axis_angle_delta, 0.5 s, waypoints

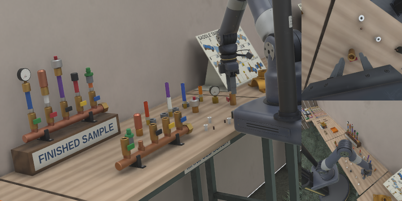R 471 -155 66, 0 0 -100, -86 51 0, 47. Base. Camera -971 1297 562, 79 -57 -24, -60 -79 -13

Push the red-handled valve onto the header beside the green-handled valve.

position: 0.0 0.0 -3.0; rotation: -0.23 0.31 0.92 0.7
base: 0.0 0.0 0.0
